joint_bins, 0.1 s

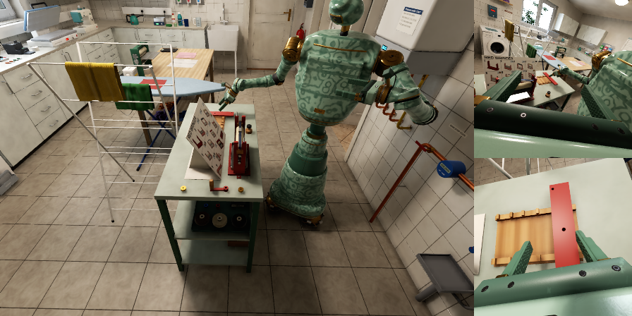R joints -35 18 51 107 41 -64 -139, 164 -666 91, 35 -55 -76, -84 -55 1, 79. L joints 58 41 -36 96 -67 86 -77, 438 103 494, -21 -98 -7, -98 20 9, 110. Torso joints 441. Base. Camera 1402 141 834, -68 -36 -64, -49 87 2

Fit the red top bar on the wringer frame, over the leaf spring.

135 126 129 117 120 136 126 184 128 128 128 128 128 128 127 255 129 128 128 128
